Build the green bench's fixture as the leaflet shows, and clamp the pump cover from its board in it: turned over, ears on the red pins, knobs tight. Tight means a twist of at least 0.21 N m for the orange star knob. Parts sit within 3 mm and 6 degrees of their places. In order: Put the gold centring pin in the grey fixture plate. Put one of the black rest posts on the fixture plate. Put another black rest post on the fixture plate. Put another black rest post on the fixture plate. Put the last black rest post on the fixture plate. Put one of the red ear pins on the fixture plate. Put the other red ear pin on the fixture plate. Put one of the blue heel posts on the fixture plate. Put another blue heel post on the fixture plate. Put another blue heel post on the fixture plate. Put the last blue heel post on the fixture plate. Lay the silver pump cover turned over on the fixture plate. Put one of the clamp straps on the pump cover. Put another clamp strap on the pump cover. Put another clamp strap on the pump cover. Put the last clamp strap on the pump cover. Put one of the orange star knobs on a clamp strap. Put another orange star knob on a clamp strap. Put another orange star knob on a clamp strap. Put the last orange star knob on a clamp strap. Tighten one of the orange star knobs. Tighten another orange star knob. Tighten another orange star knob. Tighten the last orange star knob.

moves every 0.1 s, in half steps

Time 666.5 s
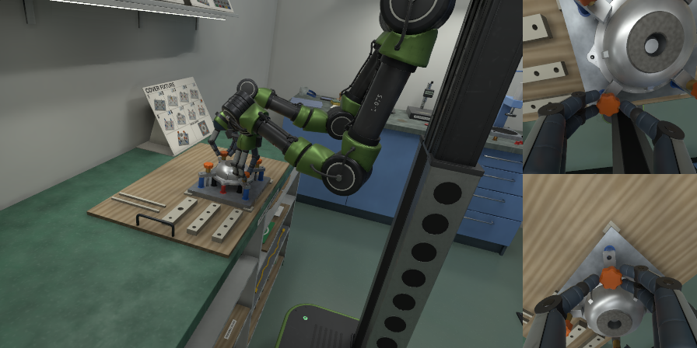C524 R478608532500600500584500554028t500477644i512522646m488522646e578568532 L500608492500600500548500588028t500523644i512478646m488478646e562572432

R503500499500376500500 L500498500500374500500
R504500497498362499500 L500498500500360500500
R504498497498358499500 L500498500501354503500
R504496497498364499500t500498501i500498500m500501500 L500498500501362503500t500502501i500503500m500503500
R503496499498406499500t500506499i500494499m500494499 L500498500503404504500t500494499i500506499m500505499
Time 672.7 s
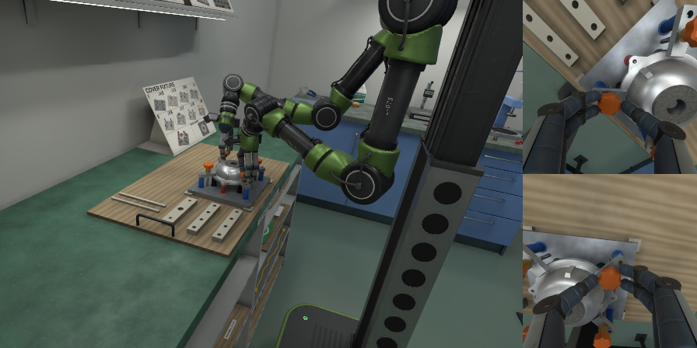C524 R479608532499600501502499600028t500476644i512521646m488521646e564562536 L500608491501600499451502587028t500523644i512478646m488479646e574573424

R501498498499498497500t500518494i500484495m500485495 L502498501501500503500t500481493i500515495m500514495
R501498498499562497500t500520492i500483494m500483494 L503498502499564502500t500480492i500516494m500517494
R500498500500608500500i500483494m500483494 L504498500500610500500i500517494m500518494
R500498500500632500500t500517494i500484495 L504498500500634500500
R500498500501640503500t500516494i500485495m500485495 L504498500501642498500m500516494
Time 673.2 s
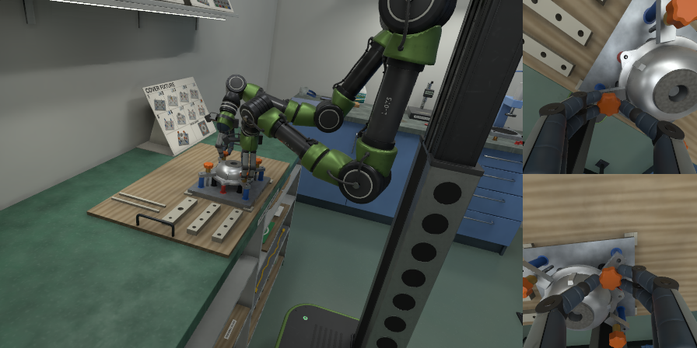C524 R478608532501600500540499591024t500479644i512519646m488519646e570565535 L500609491500600499490501599023t500521643i512480646m488481645e571573426

R500498500501642503500t500515495i500486495 L504498500501646498500i500516495m500516495
R500498500501616503500t500508498i500493498m500493498 L503496499501618498500t500491497i500508498m500508498
Rt500501500i500499500m500499500 L503496499503570499500t500501500i500501500m500501500
R501498498499502502500t500499500i500501500m500501500 L502498501501502498500t500502500i500499500m500499500
R503498499500438500500t500498500i500501500m500501500 L502498501500436500500t500501500
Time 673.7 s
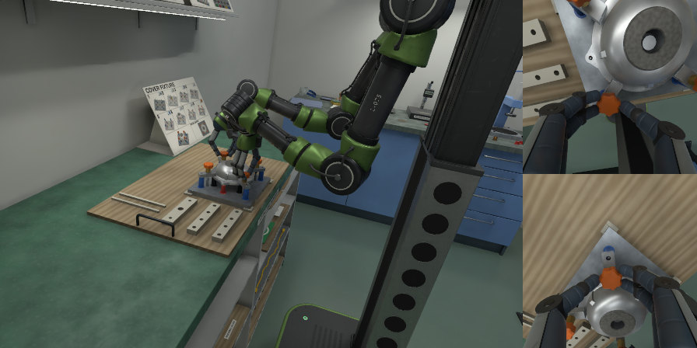C524 R478608532501600500590499544027t500478644i512521647m488521647e578568532 L500608491500600500557501582027t500523644i512479646m488479646e561572432

R503500499500392500500 L502500501500388500500
R504500497500366500500 L500500500500364500500
R504498497497358501500 L500498500502354501500
R504496497497354501500 L500498500501352503500i500501499
R503496499497382498500t500502500i500496499m500497499 L500496500503380504500t500500501i500502500m500502500
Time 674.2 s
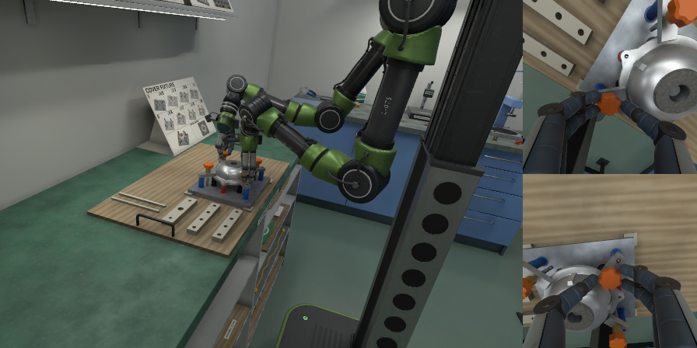C524 R478608532500600501520499598029t500476644i512522647m488522647e567564536 L500609491502600498469502595028t500523644i512478646m488478646e572573425

R503496499497430498500t500511497i500490497m500490497 Lt500491498i500509498m500508498
R503498499498498499500t500519493i500483494m500484494 L500498500503498504500t500482493i500515495m500515495
R501498498500562500500t500520492i500482493m500483494 L502498501501562503500t500486495i500512496m500512496
R501498498500608500500i500483494 L503498499499608502500i500512497
R500498500500632500500t500518493i500484494m500485495 L504498500500634500500t500488496m500511497
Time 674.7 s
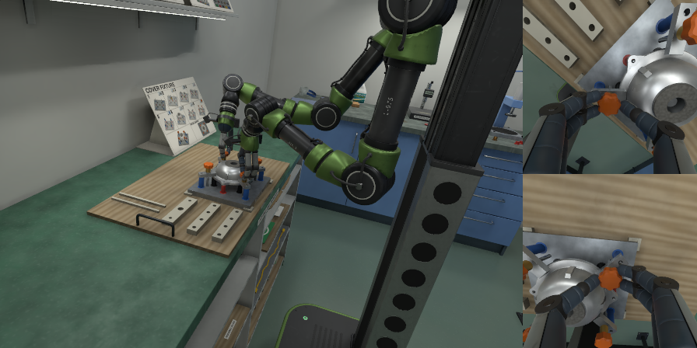C524 R478608532501600501521499598024t500478644i512519646m488519646e567564536 L500609491500600499470501595024t500521644i512480646m488481646e573573425

R500498500500642500500t500517494i500485495 L504498500501644498500
R500498500502644501500 L502498501501646498500t500486495i500513496m500512496
R500498500501616503500t500509498i500492498m500493498 L502498501503618499500t500493498i500507498m500506498
Rt500499500i500499500m500499500 L502498501503570499500t500501500i500501500m500500499
R501498498498500503500t500498500i500501500m500501500 L502498501501502498500t500502500i500499500m500499500
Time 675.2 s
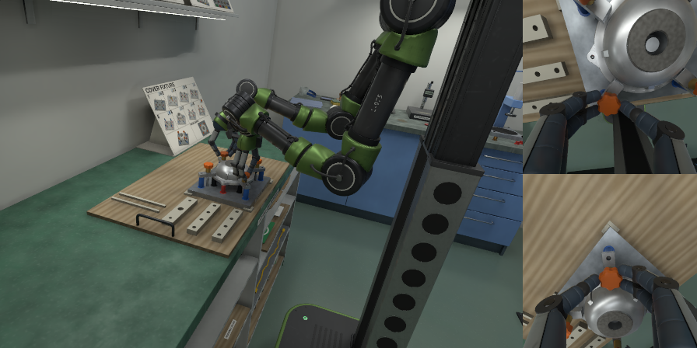C524 R478608532501600500590499544025t500478644i512520647m488521646e578568532 L500609491499600500558501582025t500522644i512479646m488480646e562572432

R503498499499438502500 L501498503500436500500i500499500m500499500
R503500499500392500500 L500498500500388500500
R504500497500366500500 L500500500500362500500
R504498497498356499500 L501498498500354500500m500502499
R504496497497354498500 L500498500501352503500t500499500
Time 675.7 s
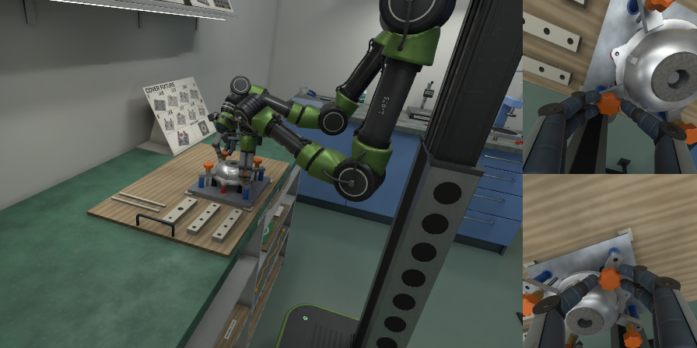C524 R478609532500600502541498591029t500476644i512521646m488521646e570565535 L500609491502600498491502600029t500524644i512478647m488478646e570573427

R504496497497380498500 L499496502502378505500m500501500
R502496497497426498500 L499496502503424506500
R504498497498468499500 L500496500503468504500
hold
hold
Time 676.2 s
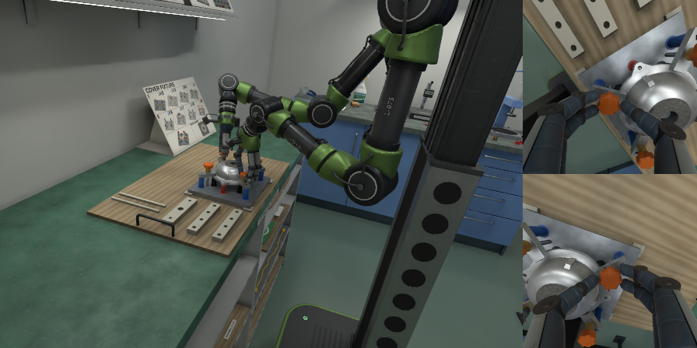C524 R479608532500600500488500599029t500476644i512521646m488521646e562561536 L500608491500600500440500580028t500523644i512478647m488478646e575573423

Ri500499499
R501498498498502499500t500502502i500501500m500501501 L502500501499502502500t500499502m500499501
R501498498498504499500 L500500500499504502500
R501498498500530500500 L502500501500530500500t500498501m500499500
R500498500500570500500t500502499i500497499m500496499 L503500499500572500500t500495498i500506498m500506498
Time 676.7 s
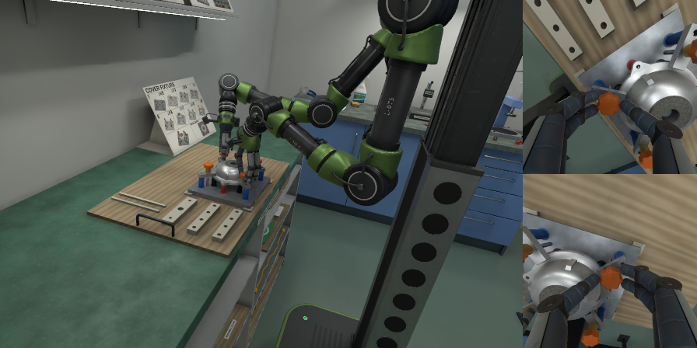C524 R478608531501600500497500600029t500477646i512522646m488523647e562561536 L500608492500600499447501585028t500522646i512477647m488477647e574573424

R500500500502610501500t500510496i500490498m500490497 L503500499500612500500t500491496i500510497m500510497
R500498500500632500500t500517492i500485495m500484494 L504498500500634500500t500494497i500507498m500507498
R503498499502640501500t500515494i500489497m500487496 L504496500500642500500t500493498i500507499
R503498499501642503500i500489497m500487496 L503496499501646498500t500491497i500508498m500506498
R501496498501616503500t500507498i500495499m500494499 L502496501501618498500t500495499i500504499m500503499
